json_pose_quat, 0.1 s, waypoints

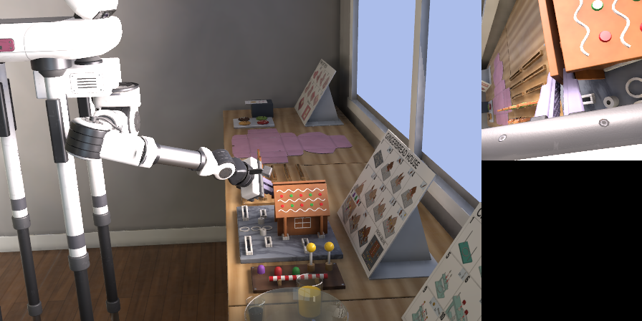R 682 -86 922, 64 54 -54, 2 -72 -70, 6. Base. Camera 589 -1731 1529, 0 95 -30, 100 -1 -4
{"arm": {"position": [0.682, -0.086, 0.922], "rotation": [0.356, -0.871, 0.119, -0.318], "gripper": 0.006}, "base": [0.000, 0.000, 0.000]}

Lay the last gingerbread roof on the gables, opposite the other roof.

{"arm": {"position": [0.681, -0.088, 0.918], "rotation": [0.357, -0.870, 0.119, -0.319], "gripper": 0.000}, "base": [0.000, -0.001, 0.000]}
